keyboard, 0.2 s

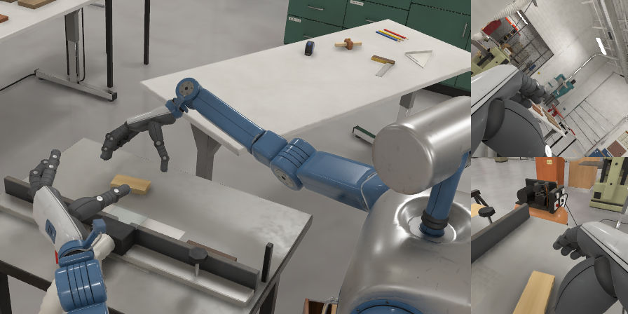R -213 1092 1694, -14 81 -57, -97 -1 22, 136, tips 21 -28 168, 30 161 169, 6 162 170, -18 163 164, -40 160 137. L -239 776 1143, 31 -4 95, 93 22 -29, 136, tips 21 15 175, 30 -148 177, 6 -149 178, -18 -150 173, -40 -147 146. Camera 2075, 5 52 85, 100 -9 0

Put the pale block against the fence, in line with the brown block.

R> thumb 0 6 5 index -5 -6 4 middle 0 -51 -11 ring 0 -41 1 little 0 -21 9
